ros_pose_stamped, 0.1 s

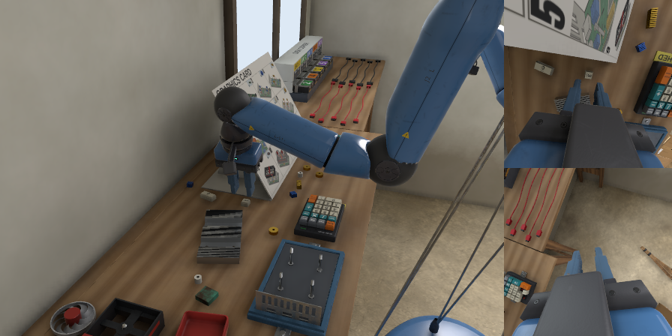R 411 -398 191, 50 -27 -82, -48 -88 0, 28. L 445 372 59, 12 -19 -97, -85 -53 0, 28. Base. Camera -238 895 564, 69 -56 -47, -63 -78 0
right_pose: {position: {x: 0.4112, y: -0.3980, z: 0.1914}, orientation: {x: 0.926, y: -0.235, z: 0.287, w: 0.073}}
right_gripper: {position: 0.0275}
left_pose: {position: {x: 0.4455, y: 0.3719, z: 0.0588}, orientation: {x: 0.868, y: -0.484, z: 0.098, w: 0.055}}
left_gripper: {position: 0.0276}
base: {forward: 0.0000, left: 0.0000, turn_left: 0.000}

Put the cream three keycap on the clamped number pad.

right_pose: {position: {x: 0.4113, y: -0.3979, z: 0.1914}, orientation: {x: 0.926, y: -0.235, z: 0.287, w: 0.073}}
left_pose: {position: {x: 0.4527, y: 0.3603, z: 0.0471}, orientation: {x: 0.861, y: -0.480, z: 0.146, w: 0.081}}
